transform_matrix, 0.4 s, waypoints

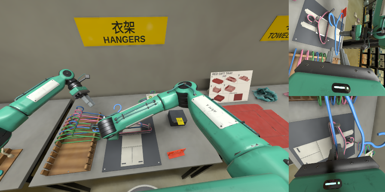R 482 122 161, 46 0 -89, 89 0 46, 6. L 598 266 278, -47 -58 -67, -82 -1 58, 22. Base. Camera 139 -6 744, 73 -8 -68, -11 -99 0
right matrix: -0.002 0.886 0.464 0.482 1.000 0.003 -0.002 0.122 -0.003 0.464 -0.886 0.161; gripper: 0.006
left matrix: 0.338 -0.816 -0.469 0.598 -0.816 -0.005 -0.578 0.266 0.469 0.578 -0.667 0.278; gripper: 0.022
base: 0.000 0.000 0.000

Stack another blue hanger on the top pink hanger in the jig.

right matrix: -0.003 0.986 0.168 0.510 1.000 0.003 -0.001 0.074 -0.002 0.168 -0.986 0.139; gripper: 0.000
left matrix: 0.094 -0.986 -0.134 0.570 -0.820 0.000 -0.573 0.403 0.565 0.164 -0.808 0.243
